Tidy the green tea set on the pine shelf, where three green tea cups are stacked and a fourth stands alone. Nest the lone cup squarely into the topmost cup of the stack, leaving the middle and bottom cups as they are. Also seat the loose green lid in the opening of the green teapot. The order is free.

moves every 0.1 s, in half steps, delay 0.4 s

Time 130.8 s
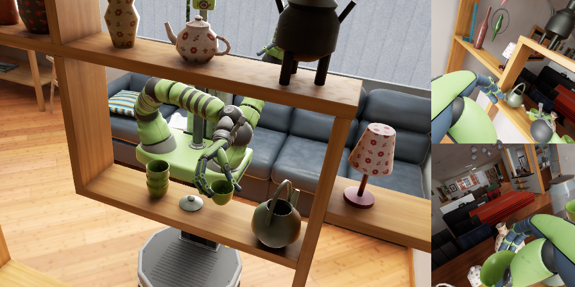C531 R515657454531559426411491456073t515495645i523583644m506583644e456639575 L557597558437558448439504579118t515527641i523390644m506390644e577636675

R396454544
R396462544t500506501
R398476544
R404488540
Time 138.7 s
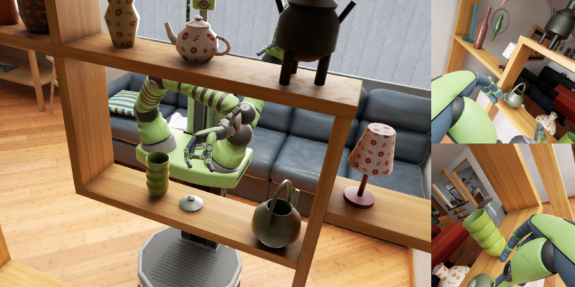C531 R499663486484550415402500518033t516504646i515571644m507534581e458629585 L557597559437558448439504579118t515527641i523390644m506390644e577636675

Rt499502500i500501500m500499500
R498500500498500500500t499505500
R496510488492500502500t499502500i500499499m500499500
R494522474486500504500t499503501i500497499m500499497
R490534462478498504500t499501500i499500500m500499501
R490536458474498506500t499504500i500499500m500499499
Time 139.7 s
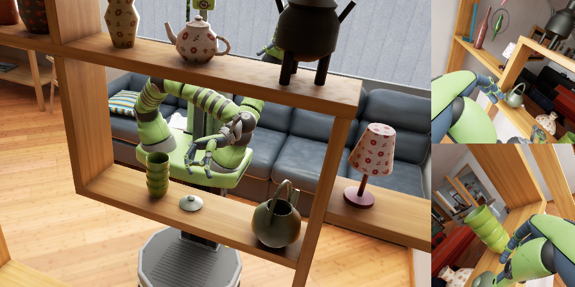C531 R499666481484542411402500518028t516509646i515568643m506535580e460632583 L557597559437558448439504579118t515527641i523390644m506390644e577636675

R492514474474500506500
R494516476474500506500
R494514476474500506500
R494516474476500506500
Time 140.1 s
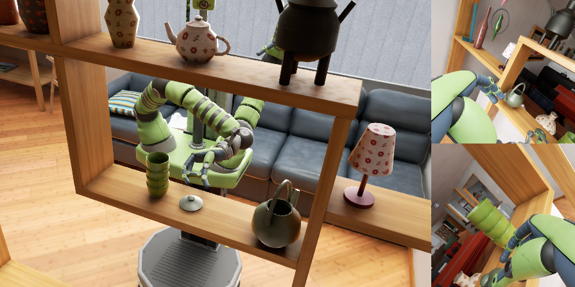C531 R498670475483526405402499518027t516510646i515570643m506535580e462636580 L557597559437558448439504579118t515527641i523390644m506390644e577636675

R490512472480500506500
R490512468486500504500
R490506468
R492506472
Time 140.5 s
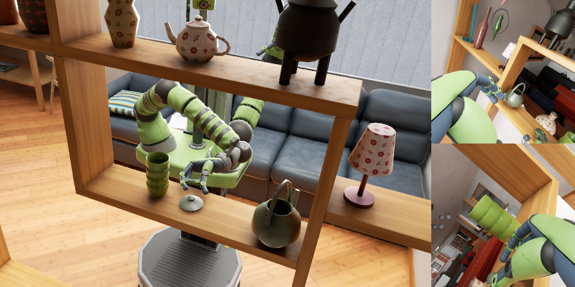C531 R497672470482510402402498518028t516510646i515570643m506535580e465641577 L557597559437558448439504579118t515527641i523390644m506390644e577636675

R494502482
hold
hold
R498498502
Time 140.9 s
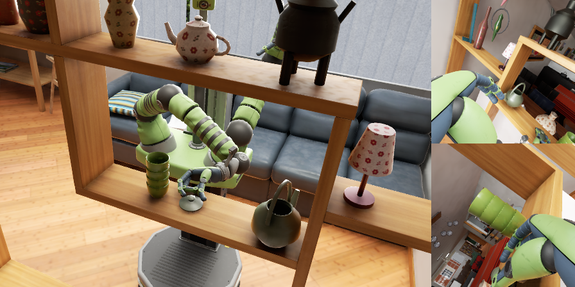C531 R496674464482502402402497518028t516510646i515570643m506535580e467646574 L557597558437558448439504579118t515527641i523390644m506390644e577636675

hold
Rt499503500i500498500m500498501
Rt499505500i500496500
hold
Rt499505500i500496500
Rt499505500i500496500
Rt499505500i500496500
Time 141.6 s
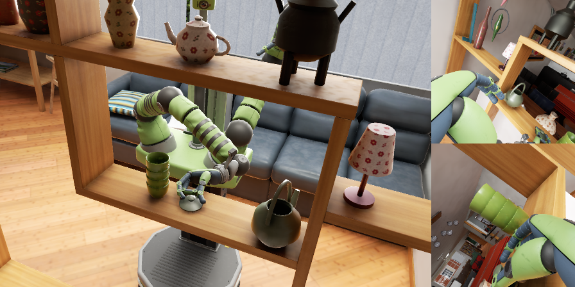C531 R495674462482502402402497518027t516510646i515570643m506535580e467648574 L557597559437558448439504579118t515527641i523390644m506390644e577636675

Rt499505500i500496500
Rt499505500i500496500
Rt499505500i500496500
Rt499505500i500495500
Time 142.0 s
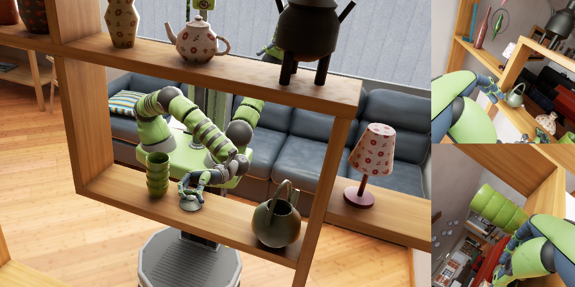C531 R495674462482502402402497518019t516515647i515565643m506534581e467648574 L557597558437558448439504579118t515527641i523390644m506390644e577636675

Rt499505500i500495500
Rt499501500i500499500
Rt499504500i500496498m501499499
Rt500507500i501494497m501500496
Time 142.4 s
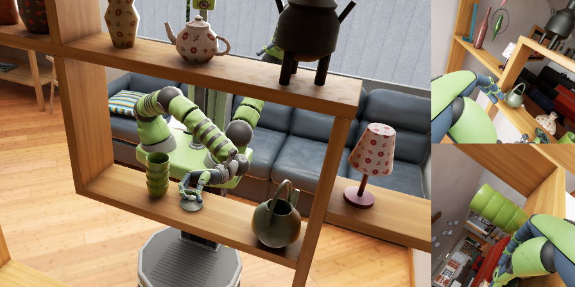C531 R495674462482502402402497518013t516520647i515561644m506534581e467648574 L557597558437558448439504579118t515527641i523390644m506390644e577636675

R498496502
R498482502498498500500t499508500i501494498m500500496
R502464500498496500500i500493498m500500496
R512452496500486500500m500500496
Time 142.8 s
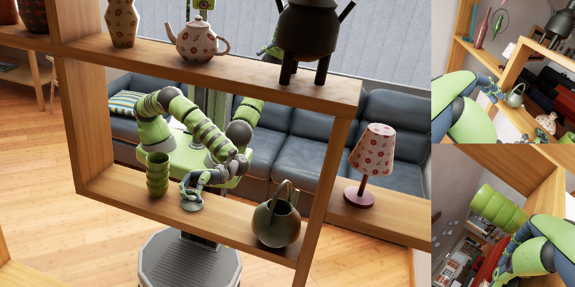C531 R495674462482502402402497518011t516521647i515559644m506534580e467648574 L557597558437558448439504579118t515527641i523390644m506390644e577636675

R522450492500476500500t499507500i501492498m500500496
R530452488500466500500t498508500i501491497m501500496
R536460486500462500500t499508500m501500496
R540464484500458500500m501500496
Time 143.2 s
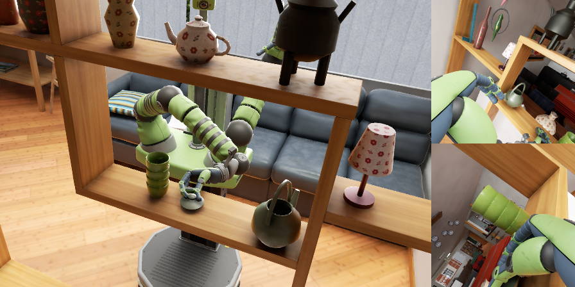C531 R496672462483501402402497517009t516523647i515559643m506535578e467647574 L557597558437558448439504579118t515527641i523390644m506390644e577636675

R540466484500458500500t499508500i501490497
R538466482500458500500t499509500m500500496
R538466484500458500500t499510500i502488496
R538466482500456500500t499512500i502487495m500500496
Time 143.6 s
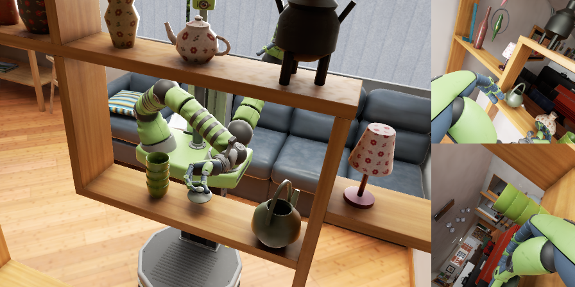C531 R502664459500502400400497500008t516523647i515558644m506535576e462640577 L557597559437558448439504579118t515527641i523390644m506390644e577636675

R538468482500456500500m501500496
R538466482500456498500
R538468480500458500500m501500496
R540464480500458500500
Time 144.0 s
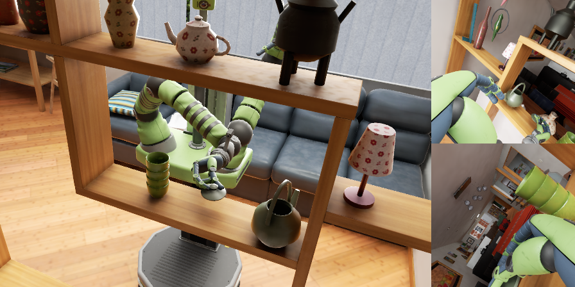C531 R511658456525502403403497475008t516524647i515558644m506535574e456635579 L557597559437558448439504579118t515527641i523390644m506390644e577636675

R540466480500458500500
R538468480500460500500
R534470480500462500500
R528476484500470500500
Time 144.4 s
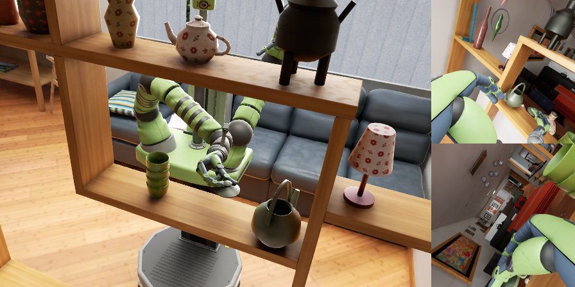C531 R519652453550502413413497450008t516524647i515558644m507535573e450632579 L557597558437558448439504579118t515527641i523390644m506390644e577636675

R522482490500478498500
R510488496498488498500
hold
hold
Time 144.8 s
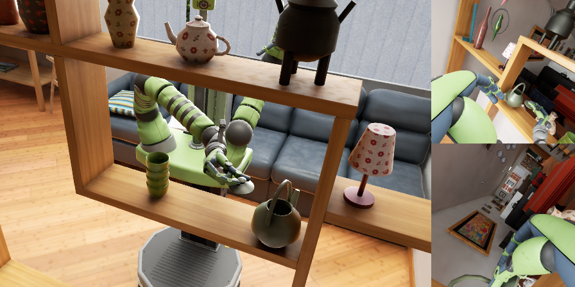C531 R528647450569502428428497431008t516524647i515558644m507535572e446633577 L557597558437558448439504579118t515527641i523390644m506390644e577636675

R498498502500500500500
hold
hold
R510500494
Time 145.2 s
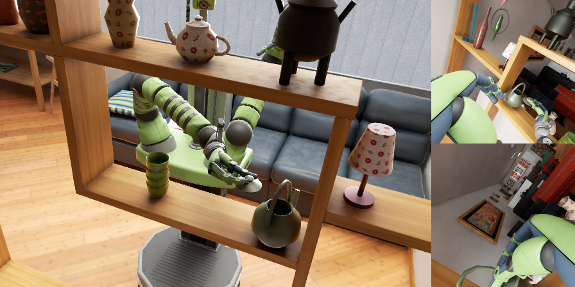C531 R531645449576501435435497424008t516524647i515558644m507535572e445635576 L557597558437558448439504579118t515527641i523390644m506390644e577636675

R522500482
R532502474498500502500
R534502472
R532502472
R532500474
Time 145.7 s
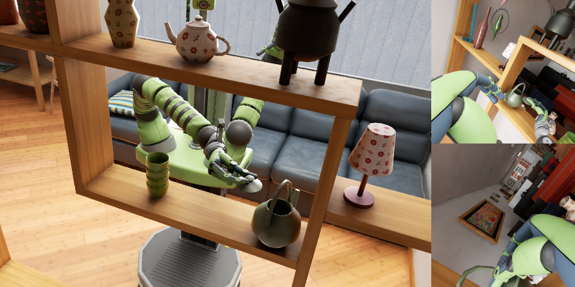C531 R532645448576502435436497424008t516524647i515558644m507535572e445635575 L557596559437558448439504579118t515527641i523390644m506390644e577636675

R534502474
R534502474
R532502476496500498500
R526500478494500496500
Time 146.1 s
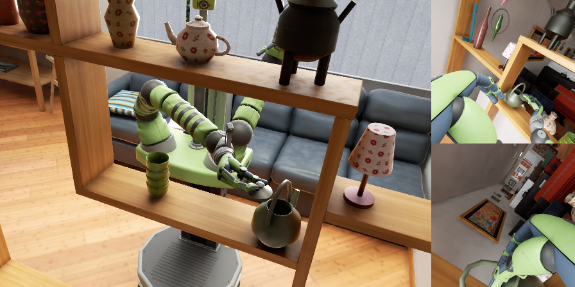C531 R539646443576502436436496424008t516524647i515558644m507535572e453642572 L557597558437558448439504579118t515527641i523390644m506390644e577636675

R526500480492500496500
R524500480492500494500
R524502482492500494500
R520504484490500492500
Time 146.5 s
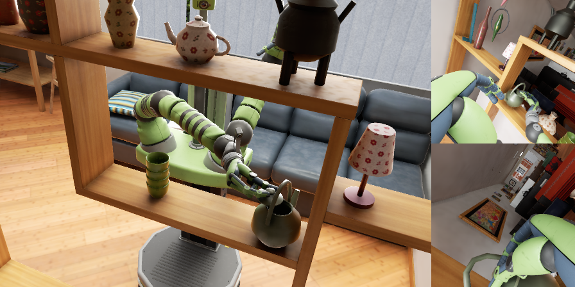C531 R545646438577501436436496424008t516524647i515558644m507535572e461650570 L557597558437558448439504579118t515527641i523390644m506390644e577636675

R512508492490502494500
R502512498492502494500
R496508506
R494504510
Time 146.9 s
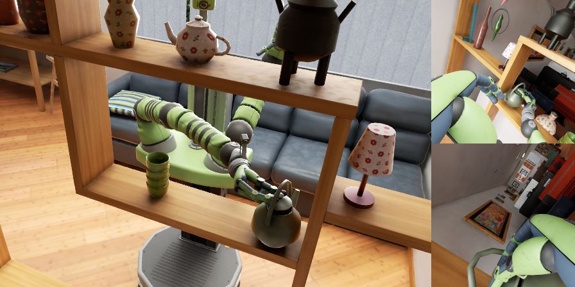C531 R550646434577496436436494424008t516524647i515558644m507535572e470662567 L557597558437558448439504579118t515527641i523390644m506390644e577636675

R494500508504500504500
R498500504510500508500
R498500500514500510500
R500500500514500510500
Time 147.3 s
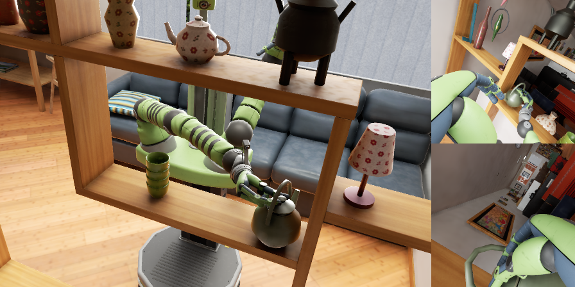C531 R551648433576491436435493424008t516524647i515558644m507535572e474668567 L557597558437558448439504579118t515527641i523390644m506390644e577636675

R498500502510500508500
hold
hold
R498500502
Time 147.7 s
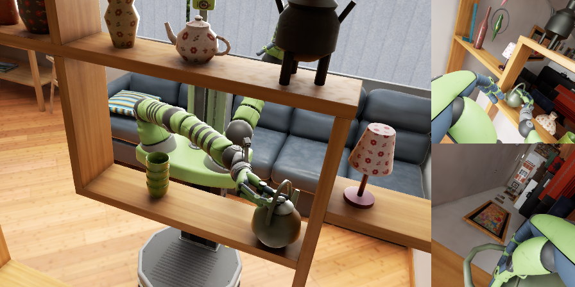C531 R551649433576498435435495424008t516524647i515558644m507535572e473666567 L557597558437558448439504579118t515527641i523390644m506390644e577636675

hold
hold
R498498504
hold
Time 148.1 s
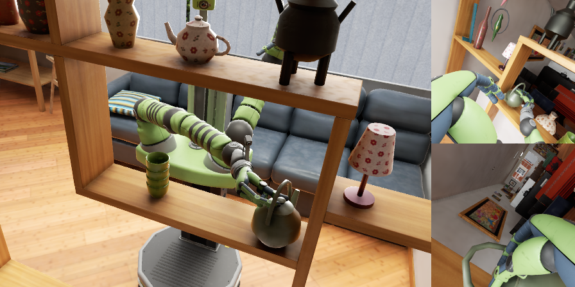C531 R551649433576502435435495424008t516524647i515558644m507535572e473667567 L557597558437558448439504579118t515527641i523390644m506390644e577636675

hold
Rt499509500i501491497m500500497
Rt500503500i500497499m500500499
Rt500499500i500501500m500500499
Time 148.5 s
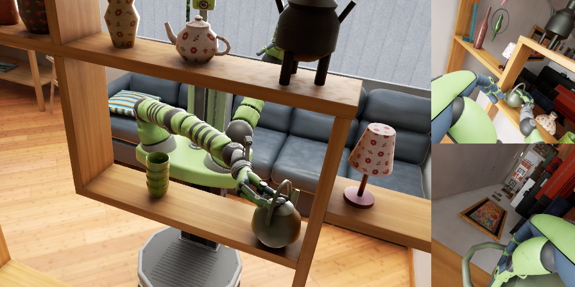C531 R551649433576502435435495424008t516524647i515558644m507535572e474667567 L557597558437558448439504579118t515527641i523390644m506390644e577636675

Rt500498500i500501500m501500500
Rt499498500i500501500
Rt499497500i500502500m500500499
Rt499494500i500505500m500500501
Rt498493500i500506500m500499504
